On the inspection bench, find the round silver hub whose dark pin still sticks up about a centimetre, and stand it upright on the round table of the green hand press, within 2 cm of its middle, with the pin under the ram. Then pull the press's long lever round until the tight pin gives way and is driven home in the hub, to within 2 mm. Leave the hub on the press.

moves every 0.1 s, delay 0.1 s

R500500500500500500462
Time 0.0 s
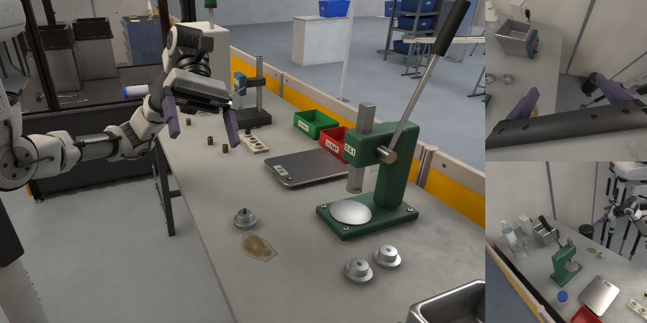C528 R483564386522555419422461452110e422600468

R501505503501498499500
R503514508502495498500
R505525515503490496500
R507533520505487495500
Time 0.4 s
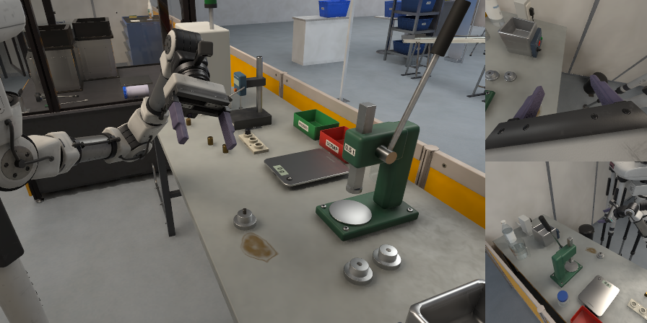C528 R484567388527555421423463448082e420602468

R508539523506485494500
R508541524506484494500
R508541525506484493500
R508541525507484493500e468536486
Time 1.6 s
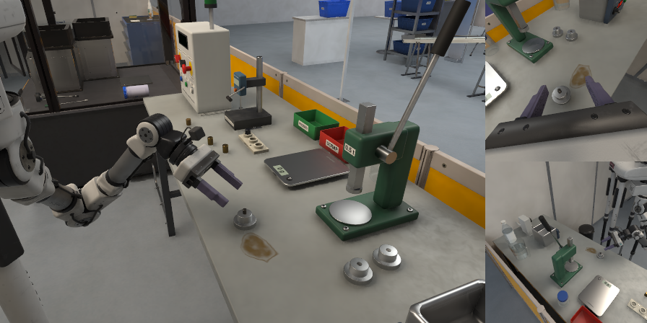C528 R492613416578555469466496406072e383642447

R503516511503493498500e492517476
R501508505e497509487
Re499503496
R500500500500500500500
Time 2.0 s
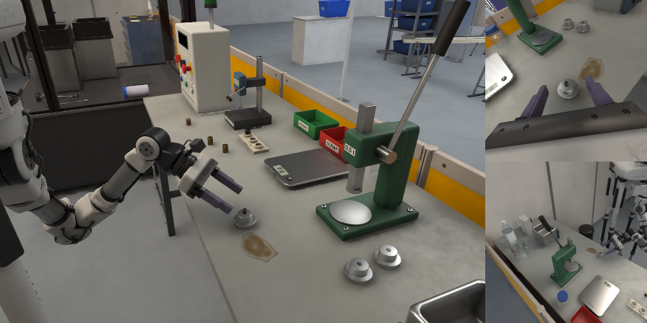C528 R493618420582553478473500404072e379649437

hold
R502502499
R507508498
R512516497
R515520497
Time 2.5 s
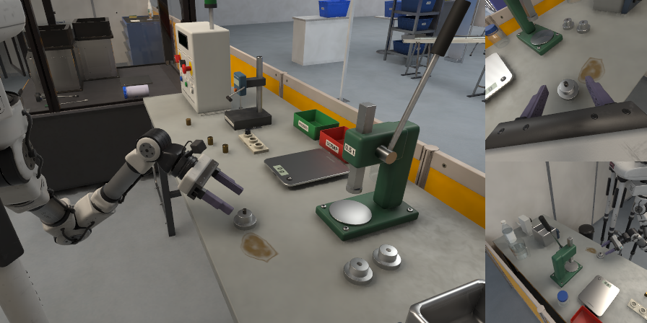C528 R494619419582553477473500404072e380650437

R515520497
R513516498
R510512498
R505506499
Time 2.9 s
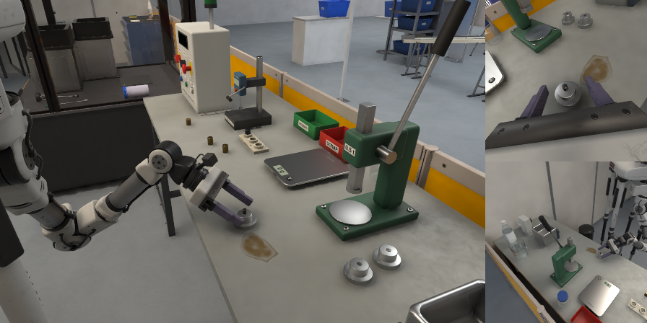C528 R500627418582553477473500404072e381652433

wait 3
R500500500500500500460
R500500500500500500460
R500500500500500500460
hold
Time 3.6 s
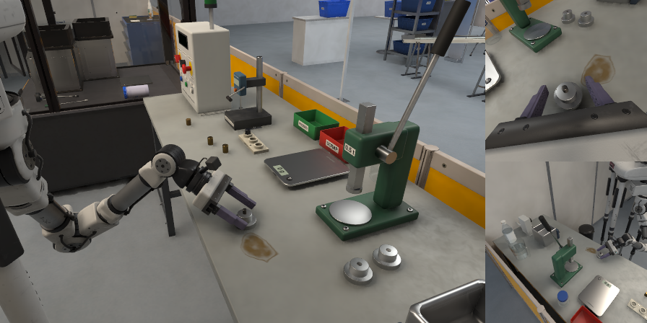C528 R501629418582553477473500404072e381652433

hold
R500500500500500500460
R500500500500500500460
R500500500500500500490
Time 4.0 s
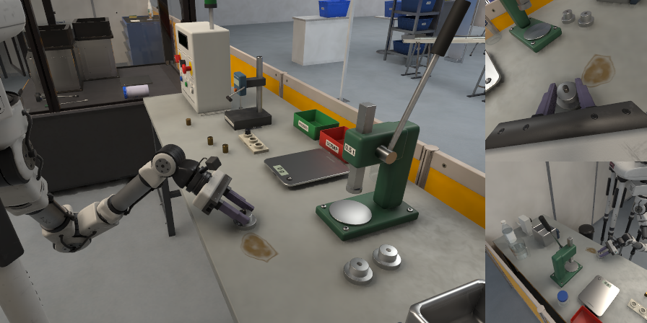C528 R501629418582553478473500404035e381652433

R500500500500500500490
R500493501500500500490
R500482501
R508473501500498500500
R521469500500495500500
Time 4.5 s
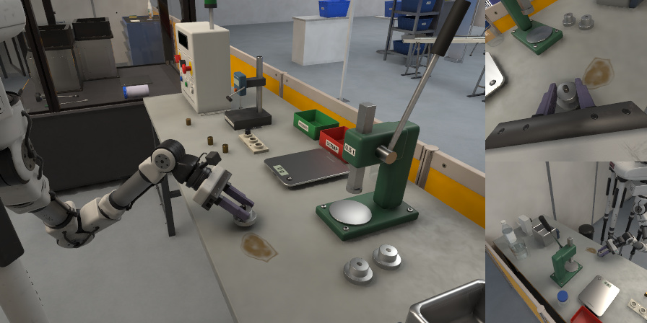C528 R502623418582553478474500403035e385649438

R536476501500491499500
R547489502500488499500
R552499502500486499500
R554502502500485499500
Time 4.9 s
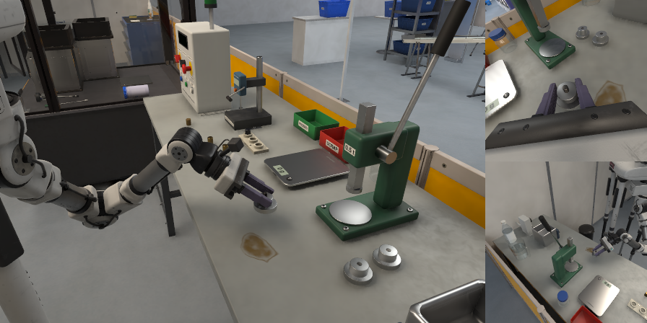C528 R517617419584554488486500401035e397643446

R550503502500487499500
R545503502500491499500
R538502503501494500500
R532502502
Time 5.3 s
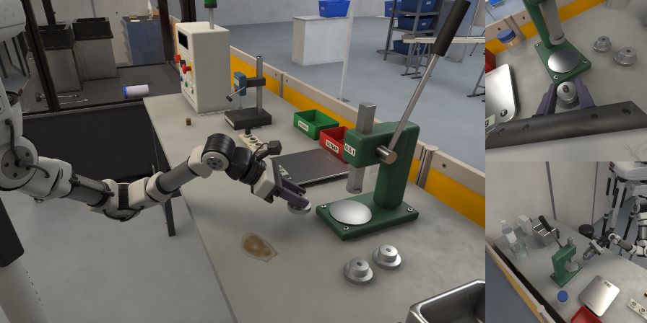C528 R538618420585553501502500400035e417636447

R521502501
R510502501
hold
hold
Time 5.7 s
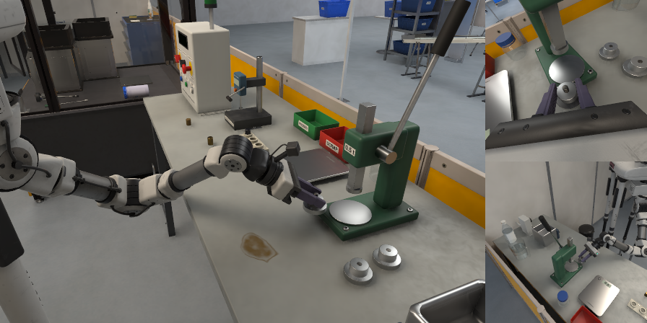C528 R543618420585553502503500400035e421633447

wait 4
R499501501
hold
R500500500
hold
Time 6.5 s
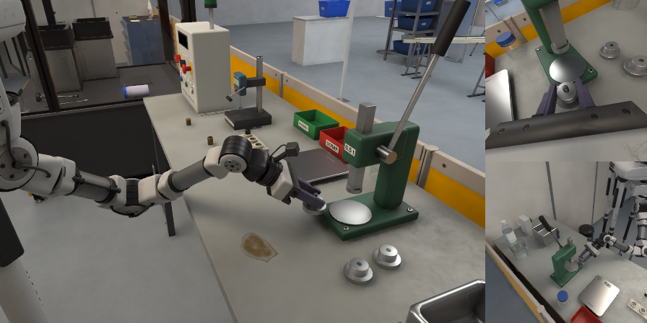C528 R543619420585553502503500400035e421634447

hold
R506500500
R515500500
R525500500
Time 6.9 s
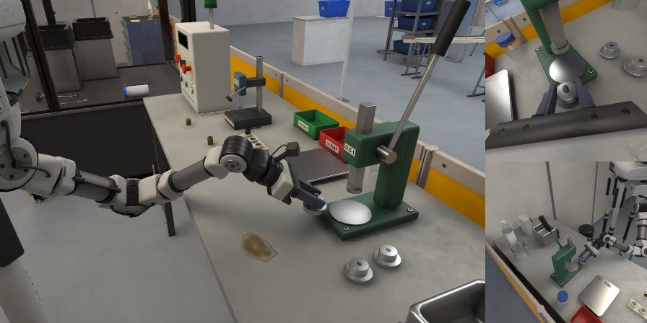C528 R545619420585553502503500400035e423632447

R531499500
R532499499
R531499499
R527501500
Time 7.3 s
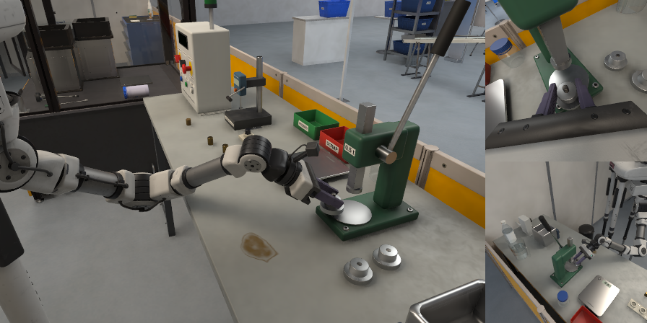C528 R555619420584554502503500400035e430628446

R522503500500500499500
R514505500
R507507500
R502506500
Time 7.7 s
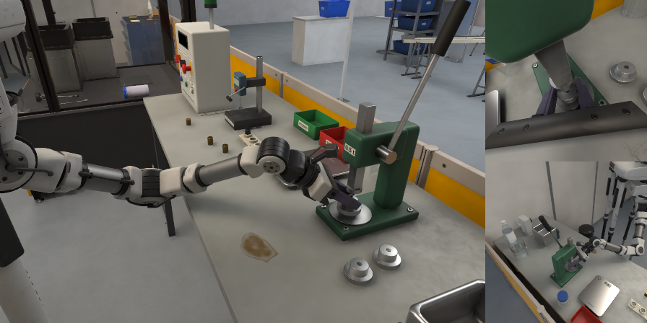C528 R564620420585553502503500400035e435624445

hold
hold
R500501500500500500515
hold
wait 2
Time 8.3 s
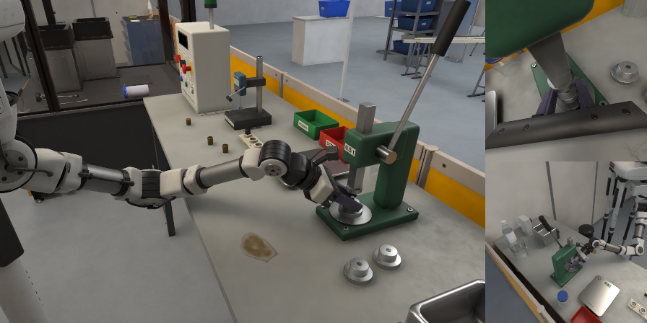C528 R565621420585553502503500400035e435625444

hold
hold
hold
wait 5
R488498499500500500524
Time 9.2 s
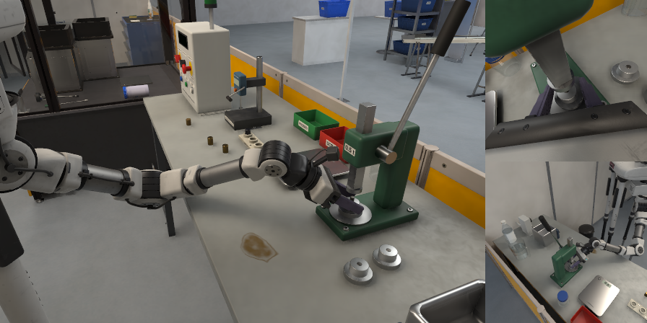C528 R565621420585553502503500400050e435625444

R474495499
R460489500
R455482500499501500500
R465468501499503499500
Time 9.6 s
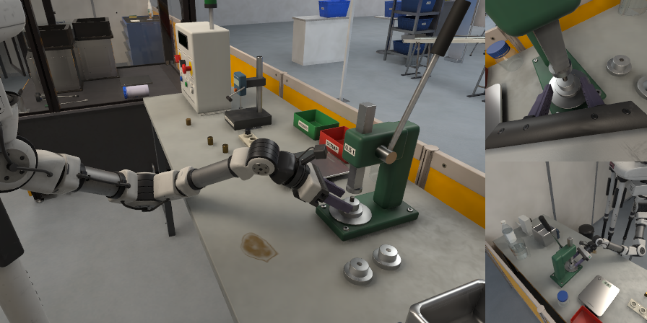C528 R556619420585552502503500400060e430629446

R481455503499504498500
R498445505499505497500
R506443506498505497500
R510442506498506496500
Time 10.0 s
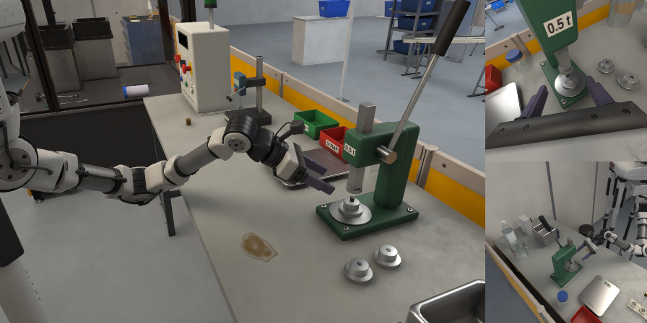C528 R547603421586550498498499400074e427625451

R510442505498506496500
R510442506498505496500
R511443505498505496500
R511443506499505496500
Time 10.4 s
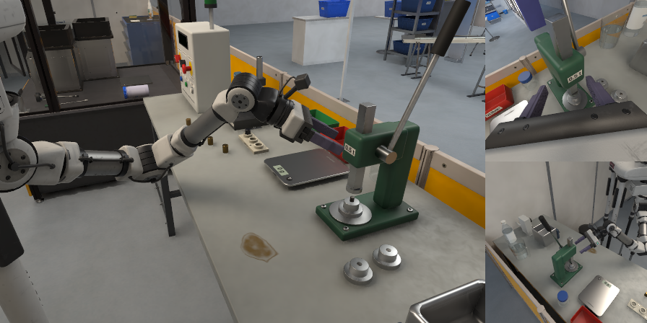C528 R551580423588546490490496401074e434611456

R510443506499506496500
R510442506498505496500
R510443506498505496500
R510443505498505496500e517462496
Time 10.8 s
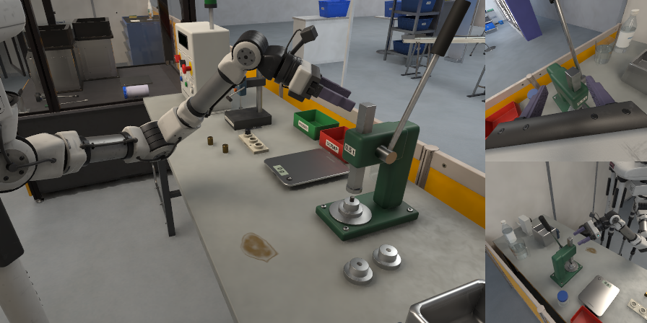C528 R556554425590540481482495402074e442591458

R510443506499506496500e517463493
R512443504499506496500
R516445503498505496500
R526452498498505496500
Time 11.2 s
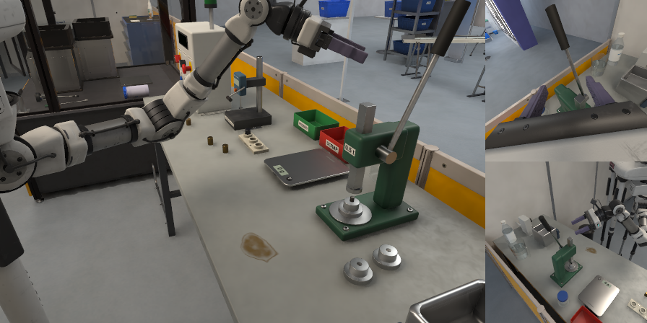C528 R559534428590536474475494403074e447580456

R536462492498505496500
R542477487499504496500
R542490485499503497500
R537499486499502498500
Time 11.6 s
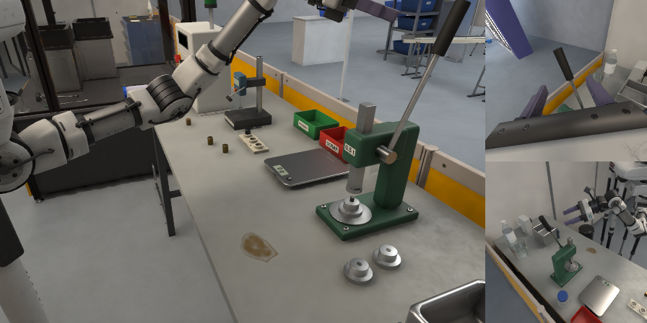C528 R572518425589531467467493406074e455564447

R529502488499501498500
R517503493
R507502498500500499500
hold
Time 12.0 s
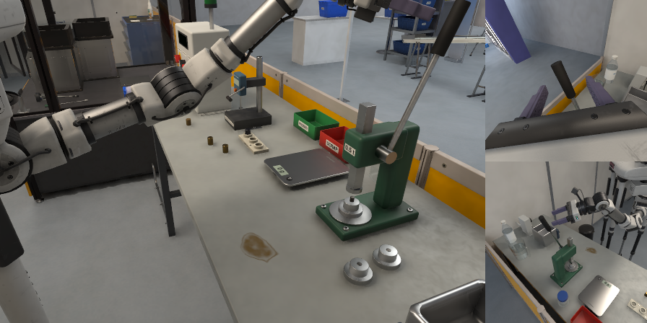C528 R584518420589529464465493407074e461558437

hold
hold
R508504496
R516507492501500499500
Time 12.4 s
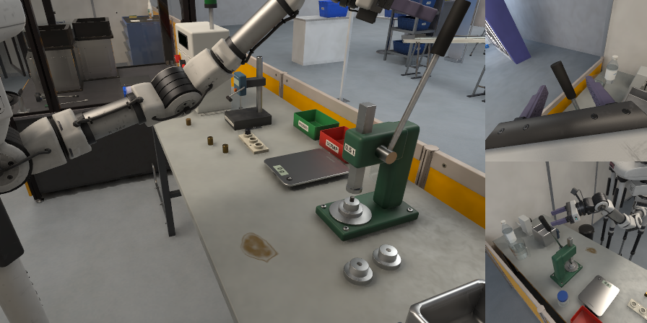C528 R584518420589529464465493407074e461558437

R525511486502501499500
R528513484
R525511486501501499500
R517507490
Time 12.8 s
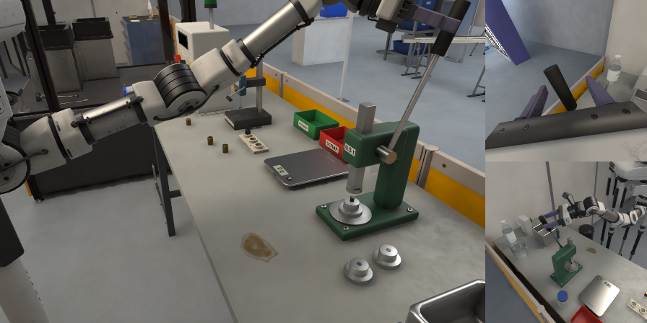C528 R595523414589528464464495407074e466553426

R507503492
R499499491
R489494491501500501500
R478489489501502502500e496511515
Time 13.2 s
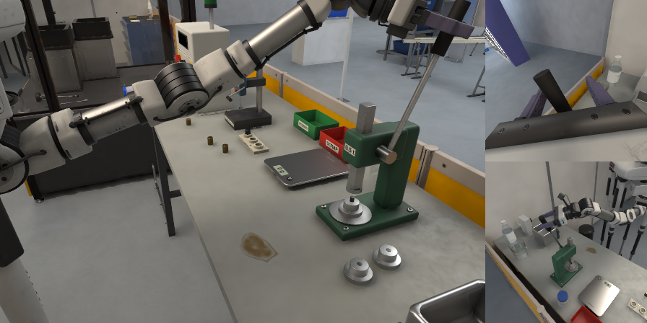C528 R596524411589529464464496407074e466554426

R465484485501504503500
R456481480501505504500
R451481477501505504500
R449484474502506504500
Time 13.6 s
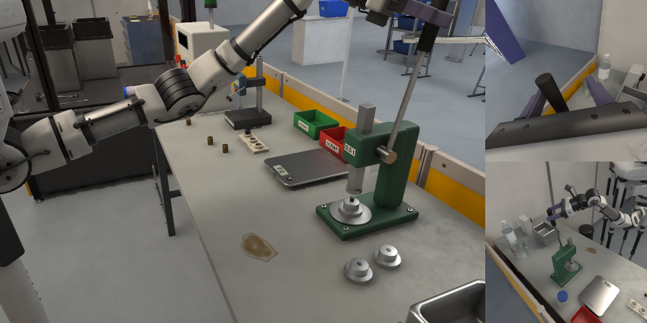C528 R583518406586533461460495408075e464557432

R448489474502507503500
R447493473503508502500e490511518
R447500474503507500500e490519518
R447506475503507499500e490520518
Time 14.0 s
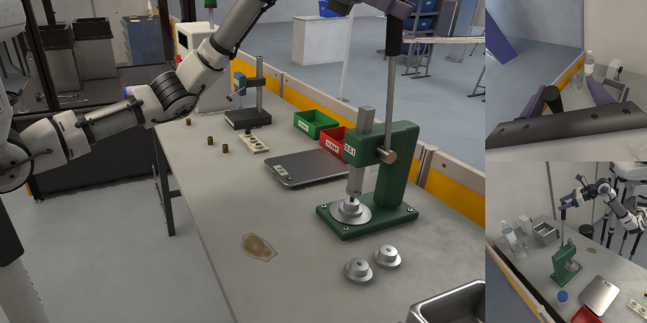C528 R562515397581537455453496412075e459561441

R448512476502508499500e488526518
R449516477502508499500e489527516
R451521478501507498500
R453523478500507498500
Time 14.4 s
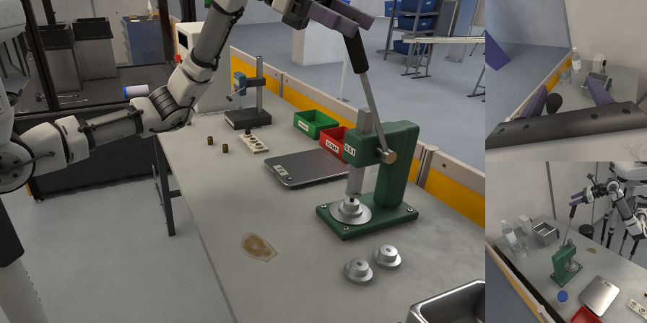C528 R542520388578536449446500416074e454571449

R454528479498507498500
R457532481497507498500
R461535483497506498500
R465536485497505498500e485546502
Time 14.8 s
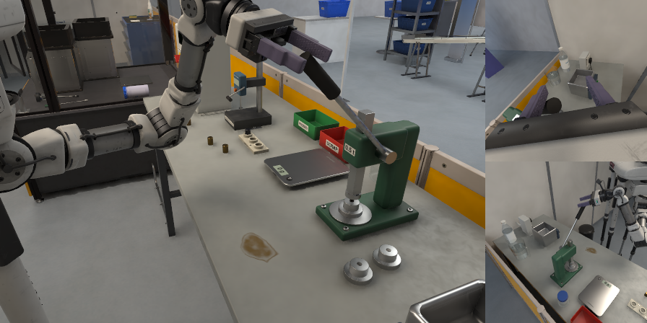C528 R524531381575531442439500421074e448586453

R471535487498505498500e486545498
R477532490498505498500e485540497
R483527493499504498500e485532498
R486525494499503498500e486530496
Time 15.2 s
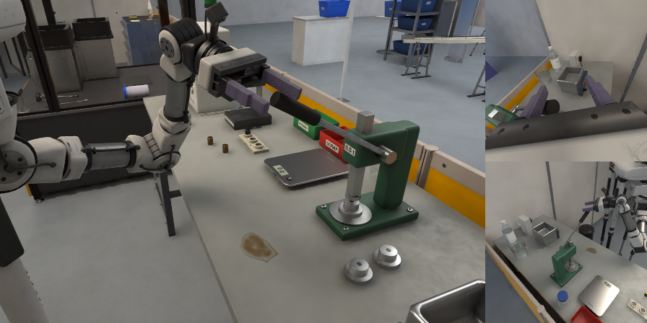C528 R513544376572527436434500425074e442603453

R488525495499502499500
R489528495499503499500
R488535494498503500500
R486543494498504501500
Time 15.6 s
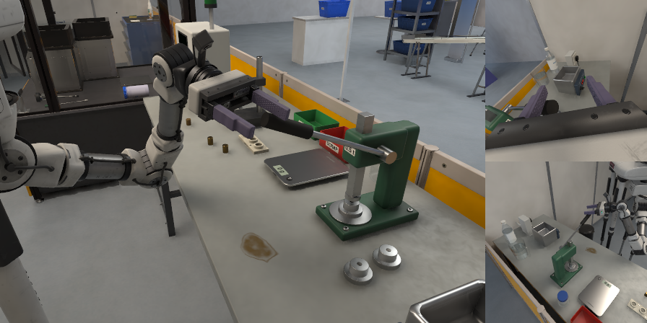C528 R508553374572521434431505427077e435617451

R485554494497504503500
R487558494495504503500
R489560494494503504500
R492560495494504505500
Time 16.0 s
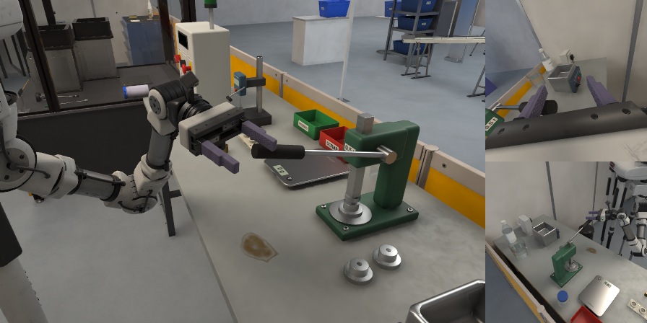C528 R502569372570516430428508431076e422636443

R496561496494504505500
R499561497494504505500
R502561499494504505500
R505561500494504505500
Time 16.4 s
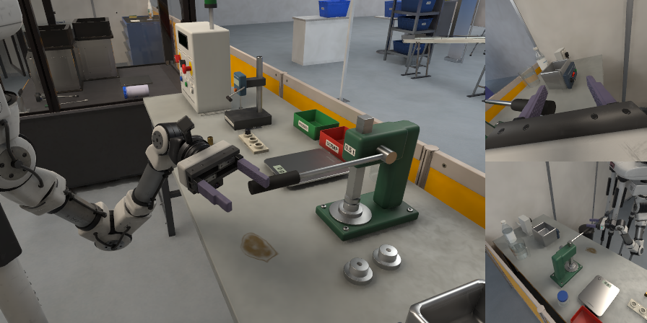C528 R500584372567510427426510433076e411649431

R508559501494504505500
R510556501494504505500
R512552502495503506500
R513547502495503506500
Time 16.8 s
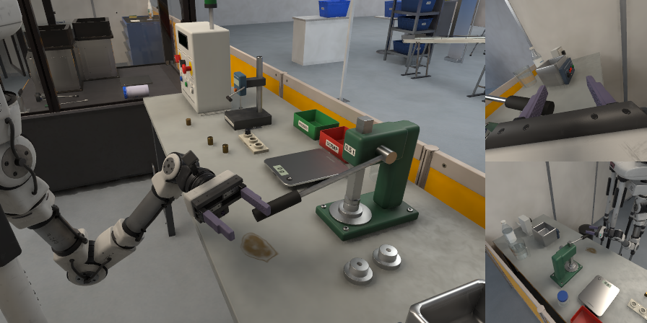C528 R502599373565504424424513436075e400659412

R513540502
R512535502496502508500
hold
R509524500
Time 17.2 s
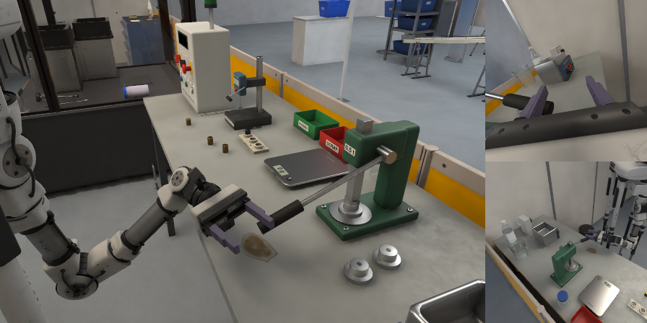C528 R503607374564501423424516437074e397661403

hold
hold
hold
R505509498497501512500
R501496497497500514500
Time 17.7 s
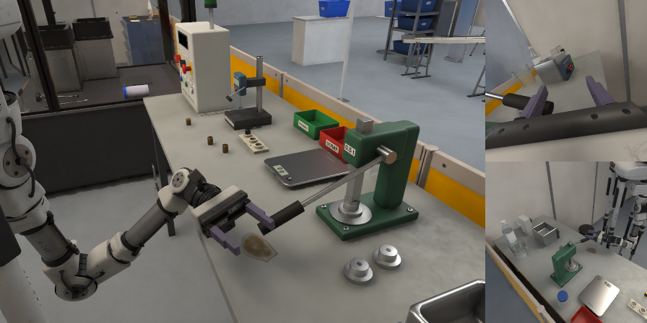C528 R503607374564501423424515437074e396661402

R498479495498499514500
R495464494499498513500
R495452494501497510500e533474558
R498447496502497508500
